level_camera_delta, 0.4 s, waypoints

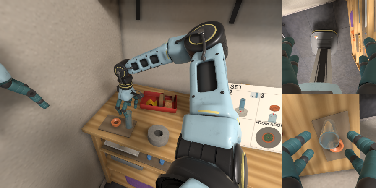R -66 442 492, 1 100 0, -53 0 -85, 59, tips 19 -37 131, 19 38 131, -19 38 132, -19 -37 131. L -299 210 210, 0 100 0, 57 0 82, 112, tips 19 66 131, 19 -66 131, -19 -66 131, -19 66 131. Base. Head -55 35. Camera 581, 0 58 82, 100 0 0

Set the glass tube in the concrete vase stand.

R500541498500500500501i500501500m500500500r500499500 L500500500500500500500 B500500500
